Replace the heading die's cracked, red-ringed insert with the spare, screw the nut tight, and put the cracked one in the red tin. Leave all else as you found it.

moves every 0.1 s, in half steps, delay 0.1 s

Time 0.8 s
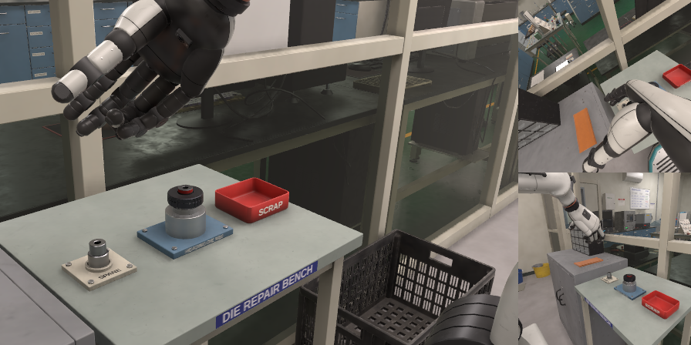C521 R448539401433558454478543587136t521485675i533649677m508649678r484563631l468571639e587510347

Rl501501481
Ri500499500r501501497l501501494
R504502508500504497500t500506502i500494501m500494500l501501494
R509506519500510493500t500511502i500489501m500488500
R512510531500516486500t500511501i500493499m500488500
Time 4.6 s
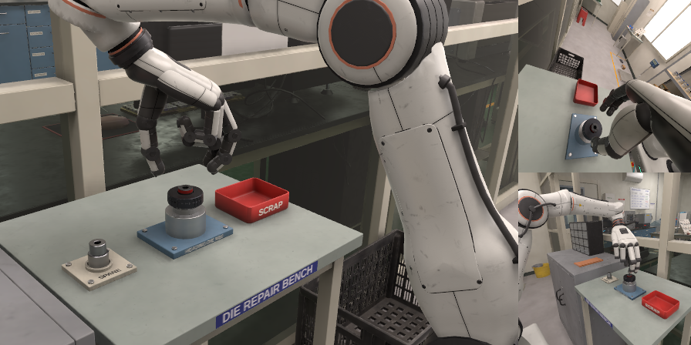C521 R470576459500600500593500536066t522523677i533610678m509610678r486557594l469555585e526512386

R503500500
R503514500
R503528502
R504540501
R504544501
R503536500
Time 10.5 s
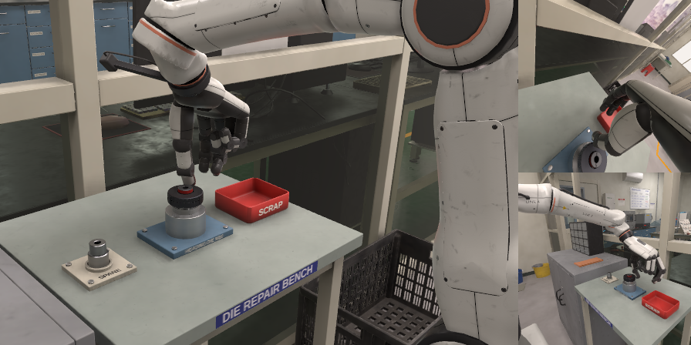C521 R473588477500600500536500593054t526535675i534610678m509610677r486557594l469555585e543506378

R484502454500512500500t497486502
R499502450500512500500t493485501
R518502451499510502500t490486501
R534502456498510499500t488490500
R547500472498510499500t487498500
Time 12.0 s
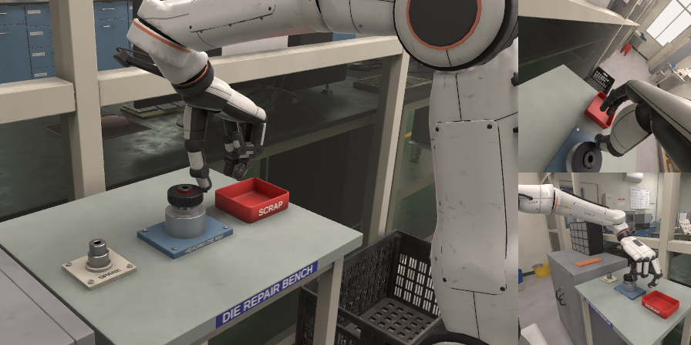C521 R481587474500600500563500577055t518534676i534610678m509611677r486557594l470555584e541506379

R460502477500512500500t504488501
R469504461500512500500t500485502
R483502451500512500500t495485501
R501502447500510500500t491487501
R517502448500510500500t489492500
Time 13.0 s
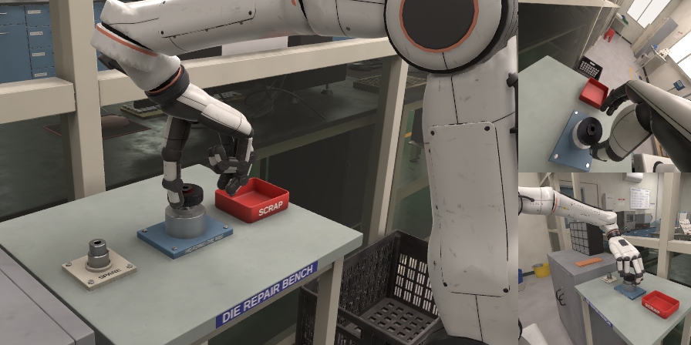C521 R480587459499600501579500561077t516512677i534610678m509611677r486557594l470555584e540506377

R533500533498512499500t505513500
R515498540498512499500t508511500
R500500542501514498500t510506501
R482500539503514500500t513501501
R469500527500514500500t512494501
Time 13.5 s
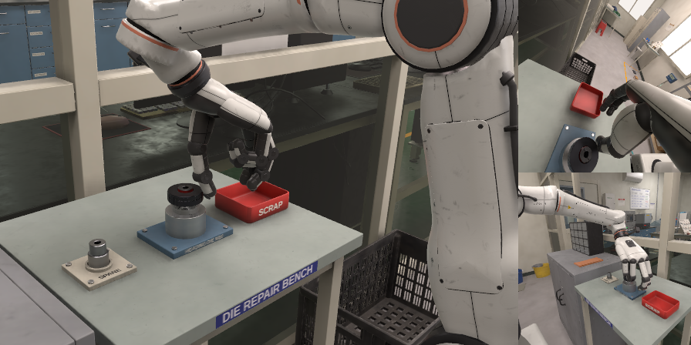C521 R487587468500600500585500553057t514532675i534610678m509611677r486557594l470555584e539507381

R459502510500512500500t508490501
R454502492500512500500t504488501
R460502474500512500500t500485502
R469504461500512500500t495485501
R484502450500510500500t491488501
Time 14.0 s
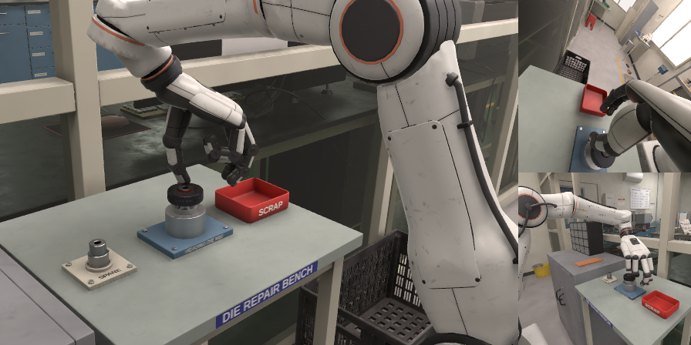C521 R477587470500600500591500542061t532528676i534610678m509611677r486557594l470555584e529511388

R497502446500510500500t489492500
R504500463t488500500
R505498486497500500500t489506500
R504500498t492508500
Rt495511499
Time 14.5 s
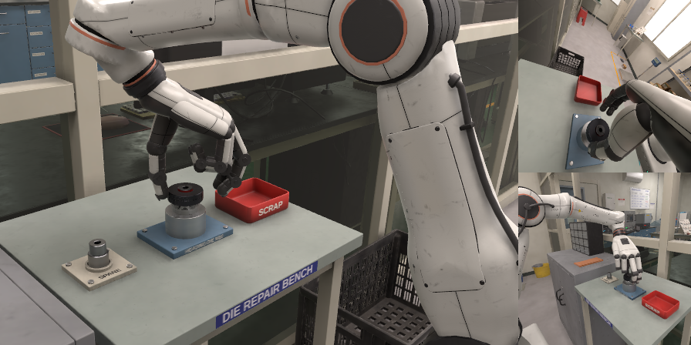C521 R474587461500600501593500536077t522512677i534610678m509611677r486557594l470555584e529511385

Rt497512499
Rt499513499
Rt501514499
Rt502516499
Rt503517499
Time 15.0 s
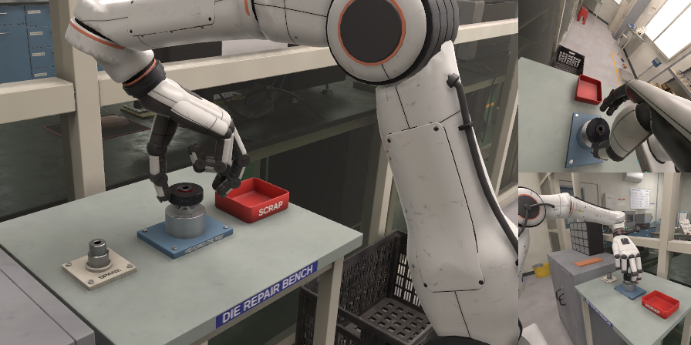C521 R474587460500600500593500536074t517515676i534610678m509611677r486557594l470555584e529511385

Rt504518499
Rt504519499
R512498496t505520499
R526498484t505521498
R541498477t504522498
R553498488t504524498
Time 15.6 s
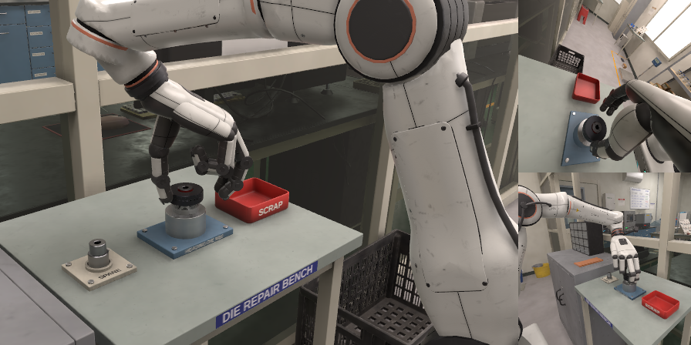C521 R476587457500600500593500537073t519516677i534610678m509610677r486557594l470555584e530510384

R554498507t507523498
R547496526t511518498
R535496540t511507499
R519500546t508499500
R500500544t500489502
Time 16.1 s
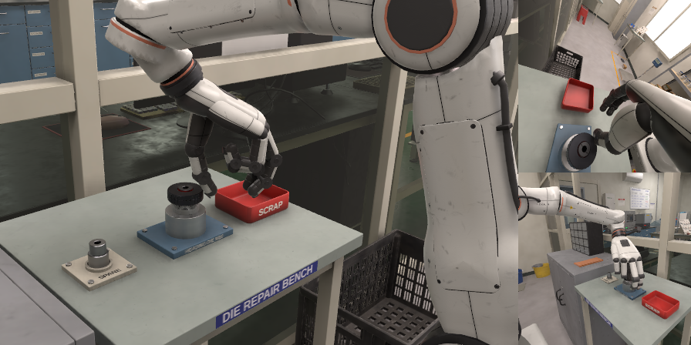C521 R487587462499600500593501537049t525540674i534610678m509611677r486557594l470555584e538507381

R484498540t496485502
R469500530t495486501
R458500514t496487501
R449500496t497485501
R441502480t495482502
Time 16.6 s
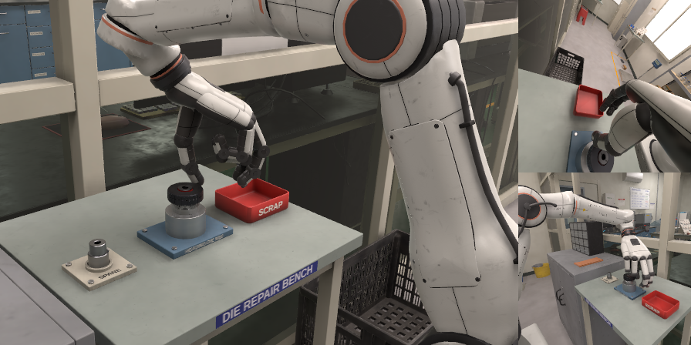C521 R479587471500600500593500536056t528533675i534610678m509611677r486557594l470555584e529512389

R443502462t491482501
R463500442t490487500
R487496439t495497500
R498496464t501505500
R501498488t503508500
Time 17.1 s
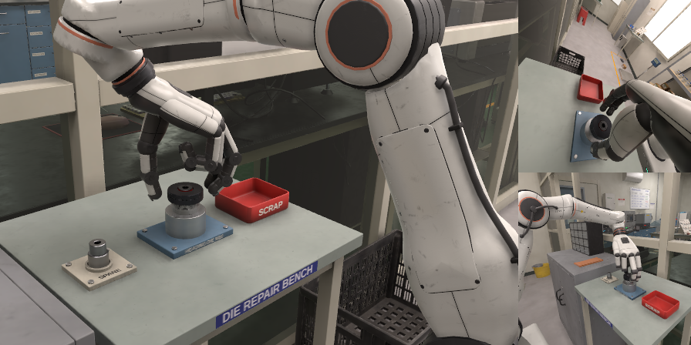C521 R470587460500600500593500536074t518515677i534610678m509610677r486557594l470555584e526512386

R501500498
hold
hold
Rt501504500i500496500m500496500
Rt500509500i500490500m500491500
Rt500511500i500488500m500489500
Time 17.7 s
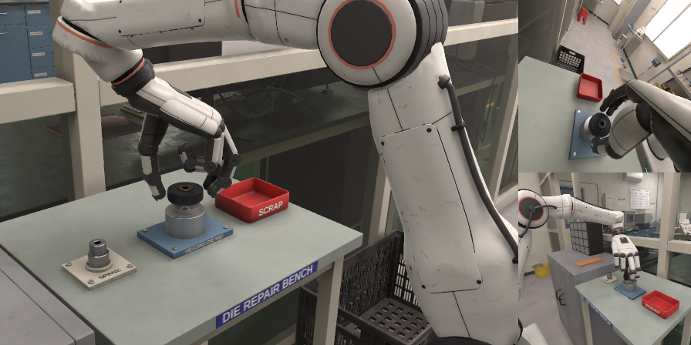C521 R470587459500600500593500536063t521524677i534608678m509608677r486557594l470555584e526512386

Rt500510500i500495500m500495500
Rt500498500i500501500m500496500
Rt501511498i499494499m500496499r500500499l500500499
Rt502526494i498485497m499488496r500500496l500500496
Rt504541488i498479495m499482494l501500496
R503498500500496500500i498480495r500500496l501501496
R503498500500484500500t504541488i498478495m499481494r500500496l501501496
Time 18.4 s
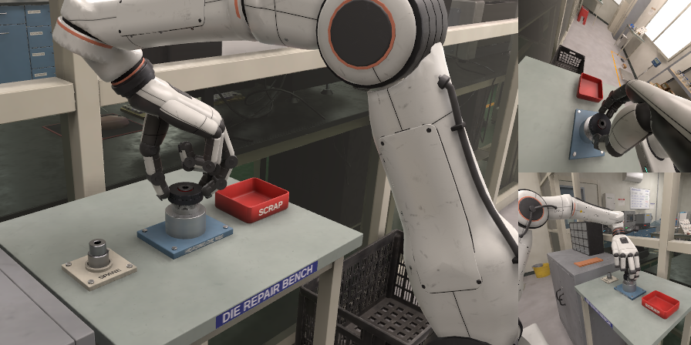C521 R470587459500600500593500537048t521530676i534600678m509600677r486557590l470556581e526512386

R503496500500468500500r500501496
R503496500500456500500r500501496l501501497
R501496498502450501500t503538489i497480495m500483494r500501496l500501497
R501494498502446501500t503534491i497483496m501485495r500501496l500501497
R501494498502446501500t502531492i497484496m501487496r500501496l500501497
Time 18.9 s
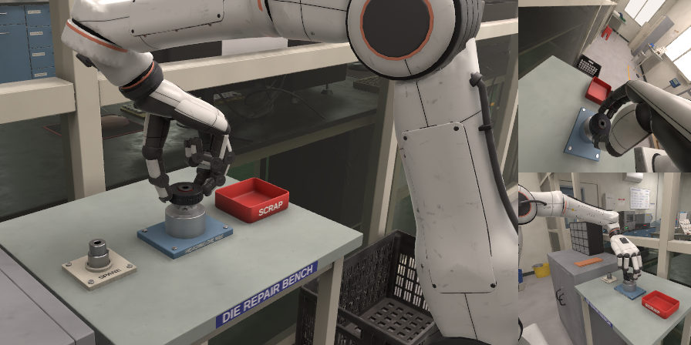C521 R470587459500600499577500563048t521530676i535600678m508599677r486558585l470557576e534508380

R501494498502446501500t502529493i497485496l500501497
R501494498502446501500t502528493m500488496r499502498l500501498
R501492498502446501500t502527494i498486497r499502498l500501499
R502492497502448501500
R502494497500448503500t503529493i498485496m500487496r500502499
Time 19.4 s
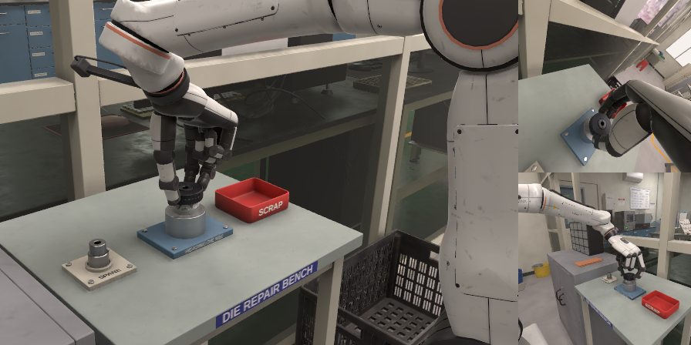C521 R470586459501600500531500595049t521530676i534600678m509600678r486560580l469559572e550504370

R503494500500448503500
R503494500502448501500
R503492500502454501500t503530492i497484496m500486495
R501494498500476503500t503531492i497483496
Rt503533492m500485495
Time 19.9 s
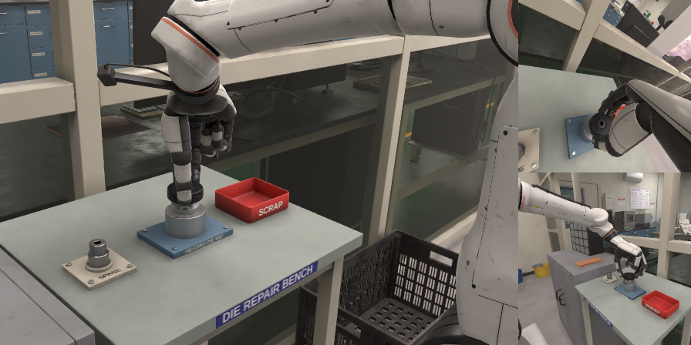C521 R470586459501600500487501599048t521530676i534600678m509600678r486561580l469559572e559503364

Rt503534491i498482496
R503496500502500501500m500484495
hold
Rm499485495
R500498500t503532492
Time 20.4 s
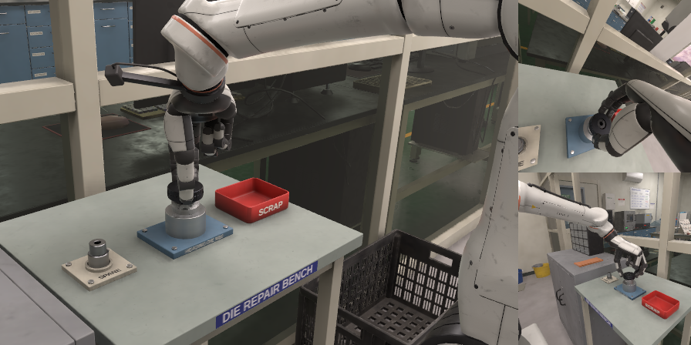C521 R471586459500600500486500599048t521530676i535600678m509600678r486561580l469559572e559504364

R500492500
R500476500
R505462496500502500500
R510458490500510500500
R518464481500518500500t502531492i497483496m500486495
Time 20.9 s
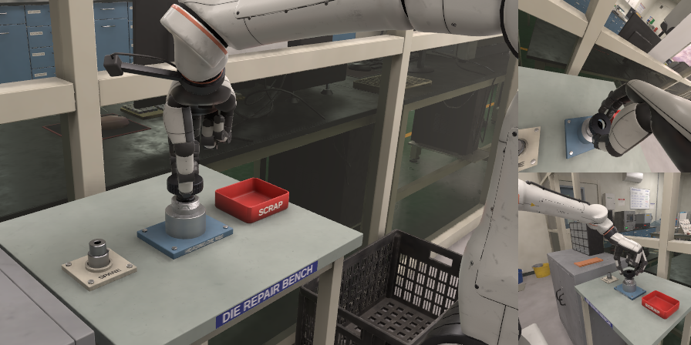C521 R471582459500600500487500599048t521530676i535600678m508600678r486561580l469559572e560504363

R532478469500528500500
R542492459498534499500
R543498457498534499500
R541498460498534499500t503532492m500485495
R539500462498536499500
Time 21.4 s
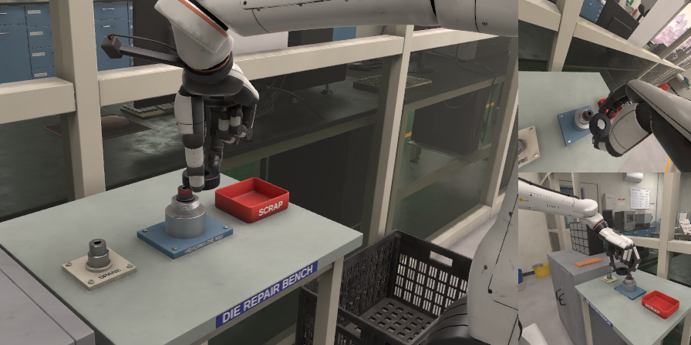C521 R479577450499600501512499599048t521530676i534600678m508600678r486561580l469559572e566504360

R538504461498536499500
R535512464497534498500
R530530472497528498500
R520562482497516498500
R513586489498506496500
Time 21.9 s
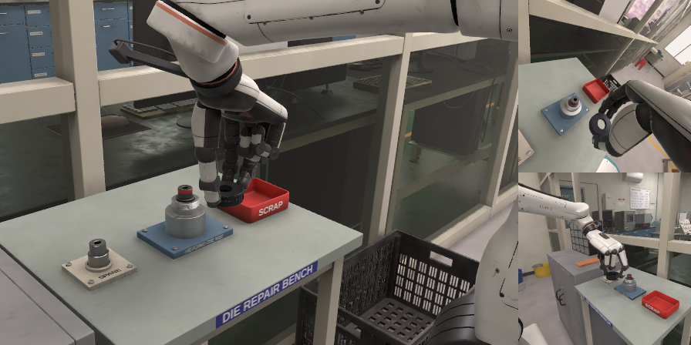C521 R489581440499600501544500590048t521530676i534600678m508600678r486561580l469559572e569504359

R506590495
R501576498
R501554498
R501536498
R500522500499500502500
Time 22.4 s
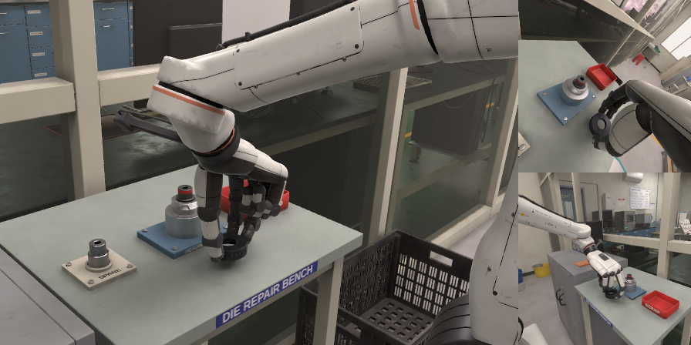C521 R490602439501600500545500589048t521530676i534600678m508600678r486561580l469559572e564504362

R502512501
R502504501
hold
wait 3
R503500500t501519496i498489498m501491497
R503500500500498500500t500503500i500498500m500498500
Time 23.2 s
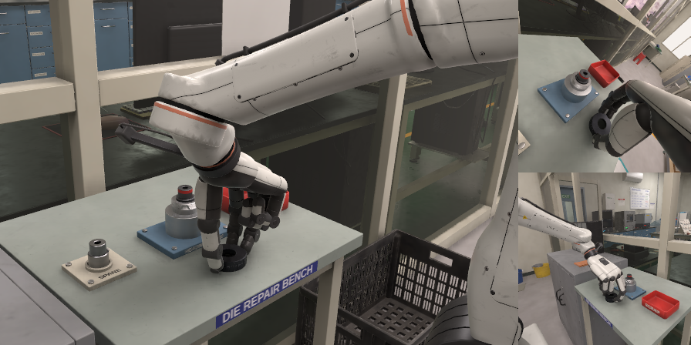C521 R490605439500600500545500589048t521530676i534600678m508600678r486561580l469559572e564504362

R500500500500496500500t500499500i500501500m500501500
R500500500500496500500t500499500i500502500m499502500
Rt500499500i500502500m500502500
R500496500500498500500t500498500i500502500m500502500
R502478501t500494500i500507500m500507500r500498503l501498503
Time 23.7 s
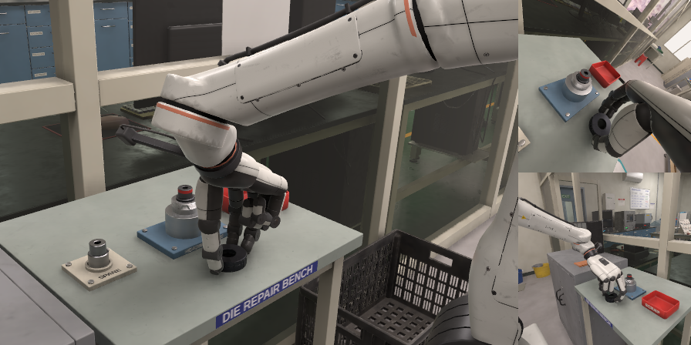C521 R490605439500600500543500590053t521528677i534603678m508602678r486561580l469559572e565504361

R502458501t500494500i500507500m500508500r500496505l500498505
R503440500500504500500t500496500m501506500r500497509l501497508
R501432498500506500500t500499500r500498508l501498507
R500440500i499501500l500500504
R500460500r500500503l500500502
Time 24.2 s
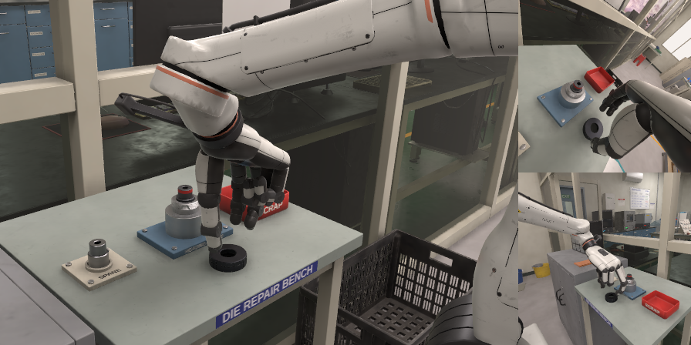C521 R490592439500600500545500590067t521522677i534610678m509610678r486557588l469556580e568504360

R502480501t500501500r500500503l500500503
Rr500500503l501500502
R500500500500502500500l501500502
R500500500
hold
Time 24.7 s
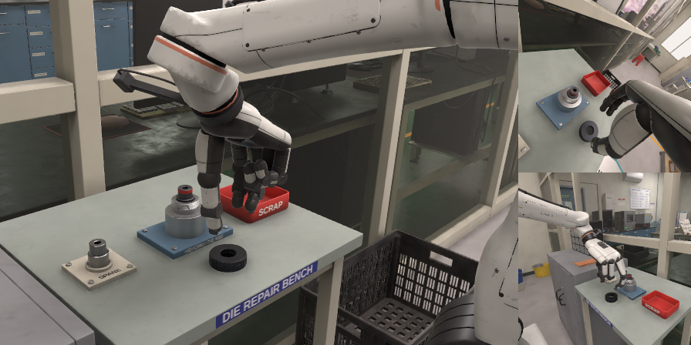C521 R490587439500600500545500589066t521523677i533610678m509610678r486557593l470556584e569504359

hold
hold
hold
R499500502
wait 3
Rt500499500i500502500m500499500
Rt500491502i498511502m499485493
Rt500477502i493521502m498464471
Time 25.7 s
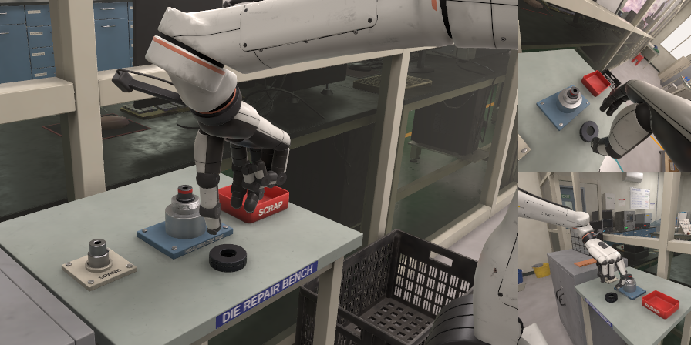C521 R490587439500600500546500589067t521522677i533612679m509609678r486557593l470556584e568504360

Rt501472500i493531499m499455443
Rt501472497i492526496m500471445
Ri494515496m502488463
Rt500490498m501499484
Rm501499491
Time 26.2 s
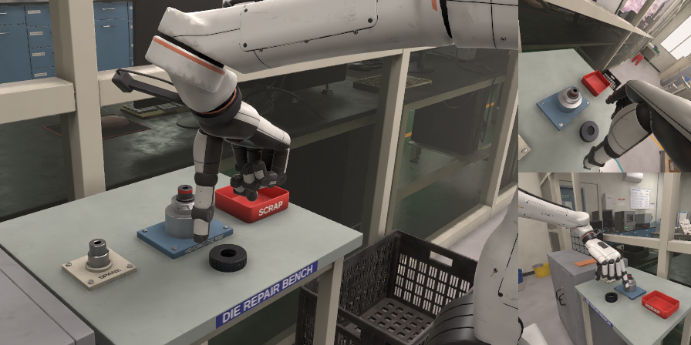C521 R490587439500600500546500589097t522486676i523647677m508562613r486557593l470556584e568504360

hold
R503492500502500504500t500506502i500495502
R503480500506502509500t500511502i500489502
R504464498510506514500t500515501
R503452500513510519500t500510500i500490500
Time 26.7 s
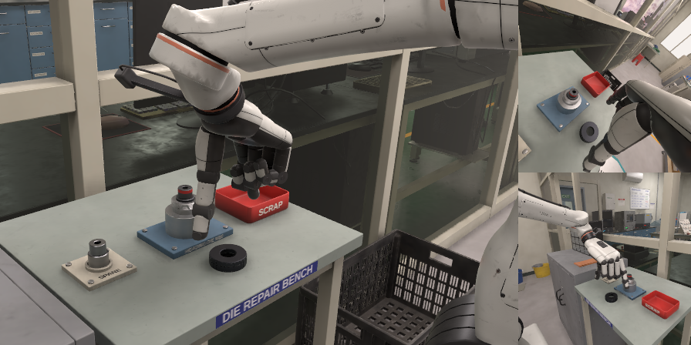C521 R490584439495600503547500588087t522493677i522639679m509562606r486557593l470556584e572505358

R498454506515512523500t500509499i500490499
R487466515516512526500t499511500i499490500
R475482524517512527500t500512500i500489500
R466494534519512526500t500512500i500488500
R461500541519512526500t500510500i500489500
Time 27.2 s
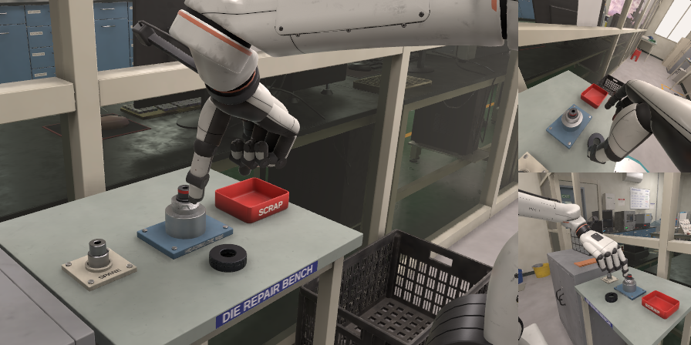C521 R486575443476595518556498583064t521508677i521625678m509562606r486557593l470556584e578506355

R460502543519510528500t500510500i500489500
R464504541519510528500t500510500i500488500
R467510536517512524500t500509500i500488500
R470518528515510520500t500509500i500488500
R479524519510506514500t500509500i500495500
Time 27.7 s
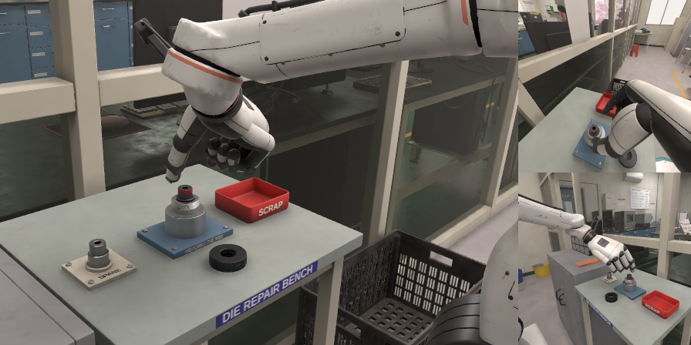C521 R474576456457582538566499575037t521525677i522605678m509562606r486557593l470556584e571505358

R490532510506502509500t500510500i500494500
R497536505t500503499i500494499m500500499
R502538501t501514497i502480496m500500496r500500497l500500498
R502534501t500502500i500499500m499500500r500500501l500499500
R501524498t501511498i501492498m500500499r500500499l500500499
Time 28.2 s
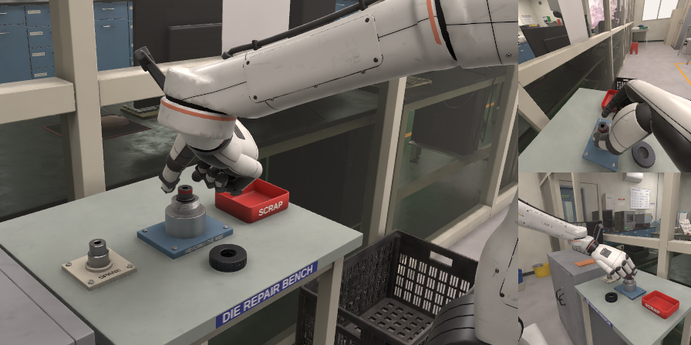C521 R471585458453578542567500574015t522539675i523588676m509562603r486557592l470556583e568504360

R501512498t499496502i498510502m500500503r500500502l501500502
Ri499506501m500500501
R502500501
hold
Rt500499500
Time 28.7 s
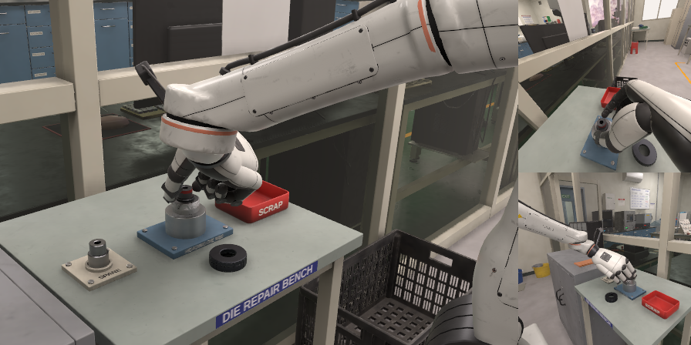C521 R471588458453578542567500574020t521537677i522596678m509562605r486557594l470556585e567504360

Ri499500500
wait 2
Rt500506500i500495500
R503500500
Rt500506500i500495500
Rt500505500i500494500
Rt500505500
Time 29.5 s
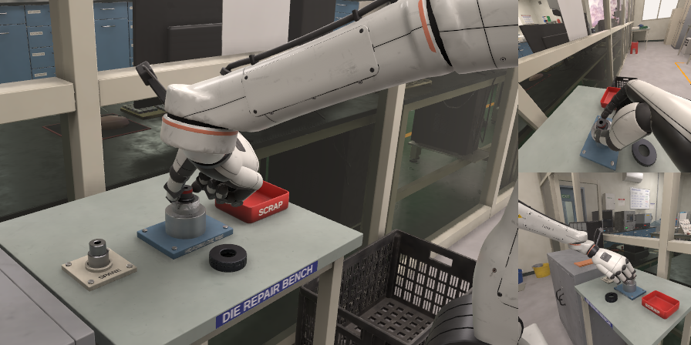C521 R472588458453578542567500574013t521543677i522592678m509562605r486557594l470556585e567504360

Rt500505500i501494500
Rt500505500i500499500
Rt500504499i500495499r500500499l500500499
Rt501510497i501489497m500500496r500500496l500500497
Rt501515495i502483495l501500496
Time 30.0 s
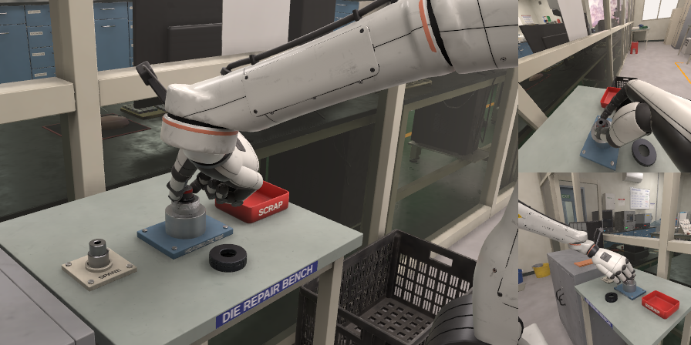C521 R472588458453578542567500574006t522547677i522588679m509562604r486557593l470556584e567504360

Rt501516495i503483495m500500495r500500496
R500496500t501517495i503482494m500500495r500500496l501501496
R500482500r500500496
R502464501t502517495m500500496r500500496l500501497
R503454502500502500500m500500496r500501496l500501497
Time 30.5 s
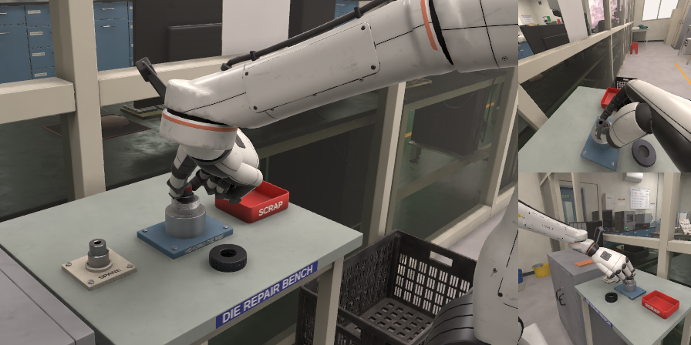C521 R472586458453578542567500574006t521548677i522587678m509562598r486557587l470557579e568504360

R510452510500504500500
R530464534500510500500m500500496r499501496l500501497
R552480559500516500500m500500496r499501496l500501497
R563492574500520500500
R568496577502522501500m500501497r500502498l500501498
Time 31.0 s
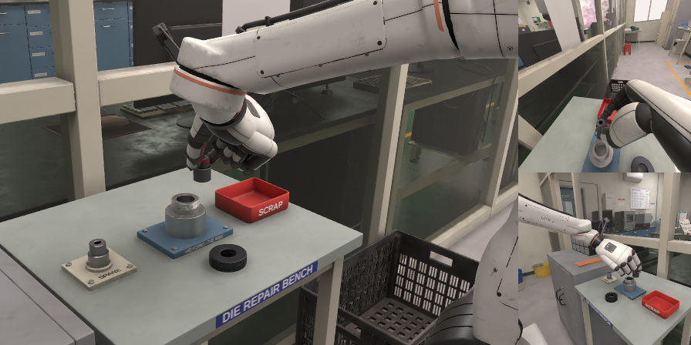C521 R481577470458578546574501567006t521547677i522586678m509562591r486558581l469559574e568504358

R569500579502522501500
R567506575503522500500
R555524564501520498500m500501499r499502499
R541540546501516498500
R521544525503510500500
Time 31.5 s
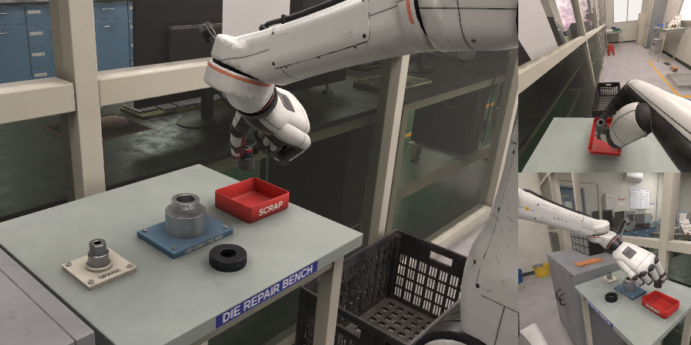C521 R497582488466578552585501553007t521547677i522586678m509564589r486561579l469559572e561504362

R508536506
R501520498
R500508497
hold
hold
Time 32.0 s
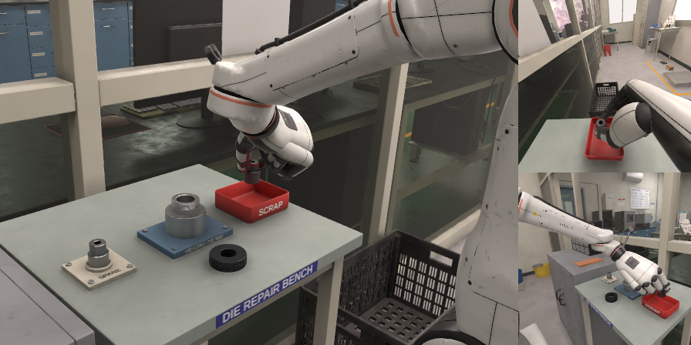C521 R498587489467578554586500552007t521547677i522586678m509564589r485561579l469559572e559503364

hold
R500520500
R500542500
R503548500
R503540500
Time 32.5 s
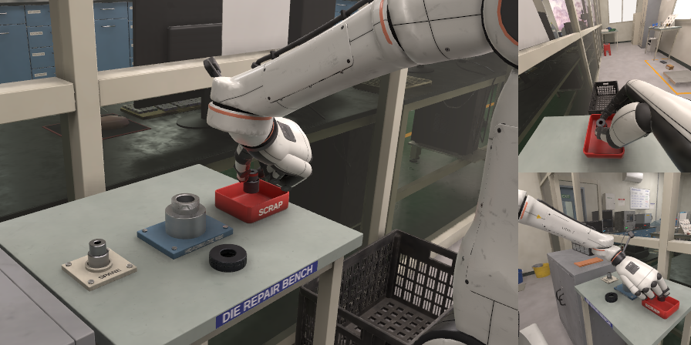C521 R498593489467578554586500552007t521547677i522586678m509564589r485561579l469559572e557503366

R501528498
R501518498
R501508498
hold
Rt503518495
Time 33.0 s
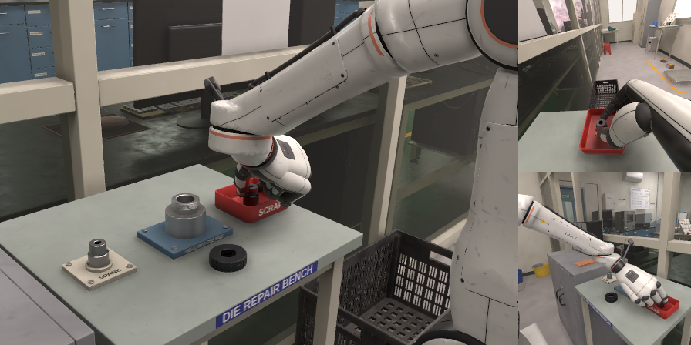C521 R498599489467577554586500552007t521547677i522586678m509564589r485561579l469559572e555504368

hold
hold
hold
Rt502513496i502487496
R500498500500498500500t501504499i501496499
R500498500500496500500t500499500i500501500
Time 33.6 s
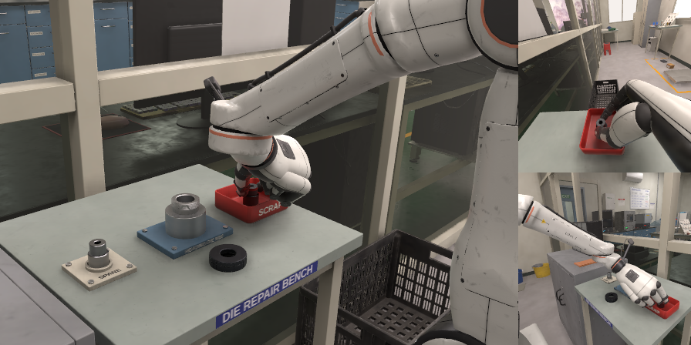C521 R498599489467578554586500552007t522547677i522587678m509564589r485561579l469559572e555504368

R503498500t500499500i500501500
R503498500500498500500t500498500i500502500
R501496498500498500500t500498500i499502500
R501478498500502500500t500494500i499505500m500499502r500499502l500499502
R501454498500506500500t500491500i499508500m500501505r501496504l500500504
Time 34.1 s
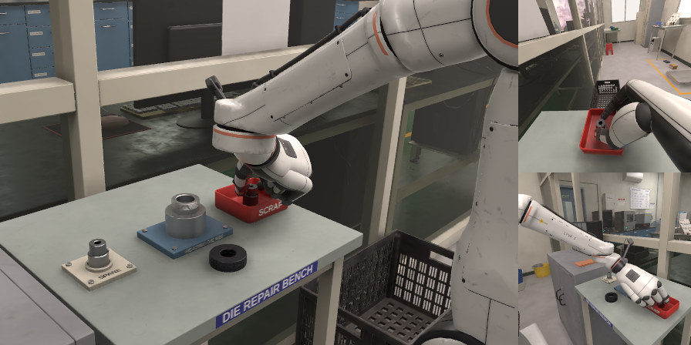C521 R498598489466578553584500554012t522544677i522590678m509564589r485561579l469559572e556504367

R498426499i500506500m500500507r500497508l501497507
R496410495m500496508r500499505l501499504
R485414477500494500500t500499499m499498509r500500504l501498507
R468430452500486500500m499500505r500500503l501499505
R450456432500480500500m499502505l501498504
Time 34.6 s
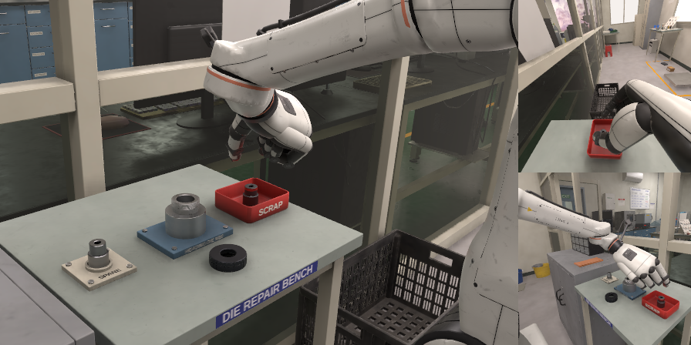C521 R494577484465578552583500556022t522536676i522597679m509562601r486557588l469556582e564504360

R441482421500478500500m500500503r500500503l501500502
R439498417500476500500m500500503r500500503l501500501
R440502415500474500500m500500502r500500503
R438502414499474502500m500500502r500500503
R437502416497474500500
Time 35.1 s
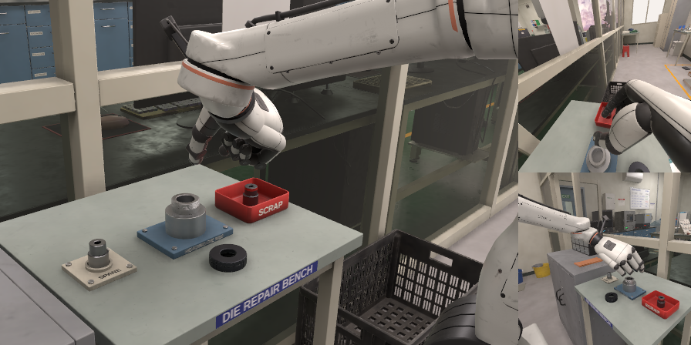C521 R478574461455577545570499572022t522536676i522597679m509562605r486557593l470556584e573505357

R439502417497474500500
R440502416497474500500
R439502417497474500500
R437504416497474500500
R438514419497472500500
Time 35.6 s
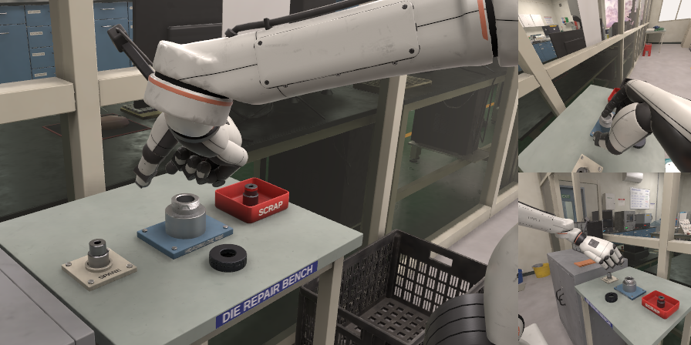C521 R462575440448578535554499584022t522536676i522597679m509562605r486557594l470556584e577506359

R441528428497472500500
R456552452
R473572476499492502500
R486566492
R496544499
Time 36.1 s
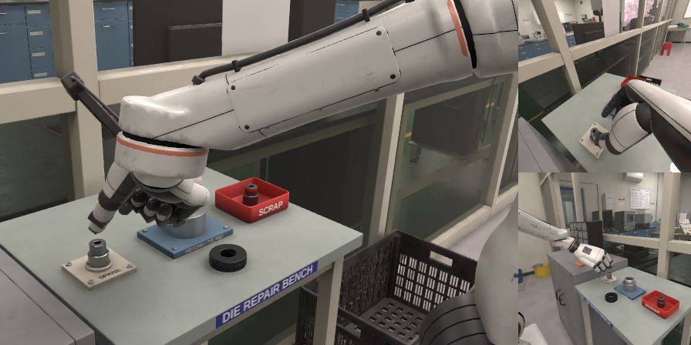C521 R449588427443578527542499591022t522536676i522597679m509562605r486557594l470556584e570504363

R499522502497498500500
R502510501
hold
hold
hold
R495512504
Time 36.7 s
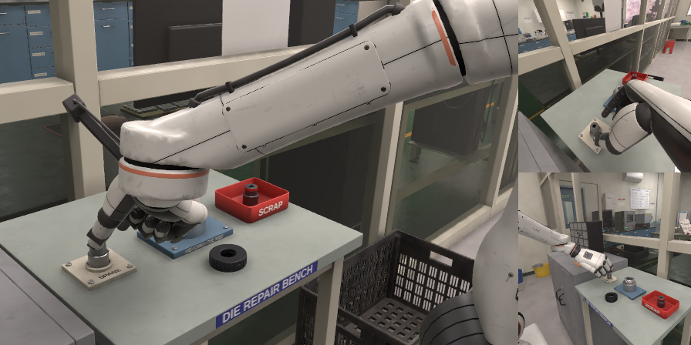C521 R449591427443578526541500591022t521536676i522597679m509562605r486557594l470556584e570504363

R487524508
R482532512
R480532511
R484526508
R488516506
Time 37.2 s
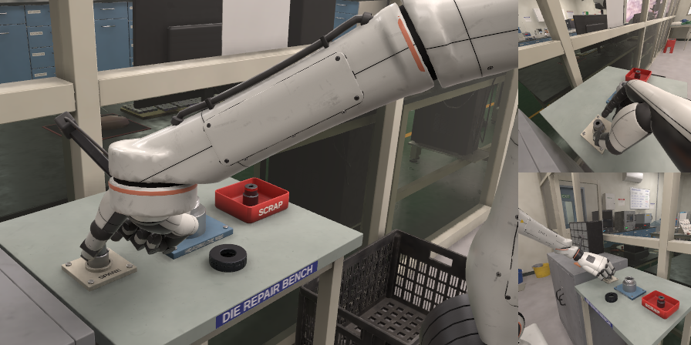C521 R445598429443578526541500591022t521536676i522597679m509562605r486557594l470556584e561504365

R495508504
R499502502
hold
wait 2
R502494501t500504500i500493499
R500492500
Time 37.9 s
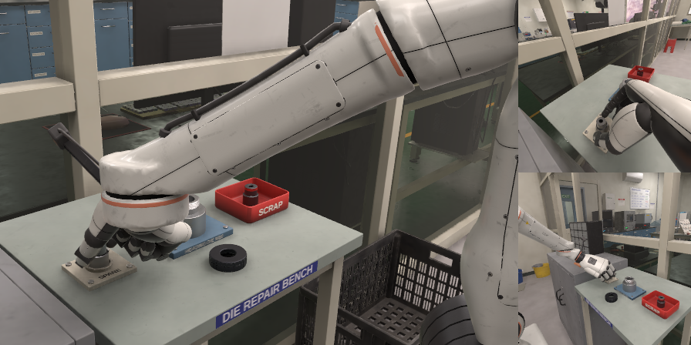C521 R444600430443578526541500591022t521536676i522597679m509562605r486557594l470556584e559503365

R500494500
Rt500503500i500496500
R502498501t500503500i500497500
Ri500496500
Rt500503500i500496500
